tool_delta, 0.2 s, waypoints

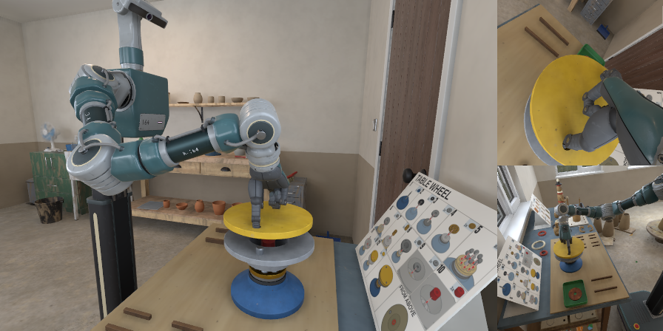R 30 210 510, -1 98 -18, 26 17 95, 70, tips 18 9 125, 21 42 64, 3 145 98, -9 38 59, -21 37 55. Base. Camera 400, 0 17 99, 100 -1 0

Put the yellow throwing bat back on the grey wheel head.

R492488515500499492485t500524497i500500500m501485510r500500500l500500500 B500500500
